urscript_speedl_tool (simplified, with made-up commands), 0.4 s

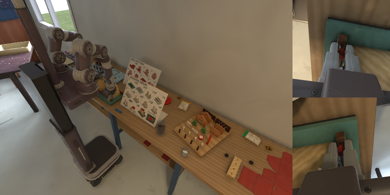R -329 917 1062, -14 98 14, -65 1 -76, 13. L -515 917 1222, 15 98 -13, 65 0 76, 13. Base. Camera 993, 0 65 76, 100 0 0

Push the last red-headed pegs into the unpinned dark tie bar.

right: speedl(in_tool([0.005, 0.002, 0.025, 0.00, 0.00, 0.00]), a=5)
right: rq_move(254)
left: speedl(in_tool([0.005, 0.000, 0.023, 0.00, 0.00, 0.00]), a=5)
left: rq_move(255)
set_base([0.000, 0.000, 0.000])
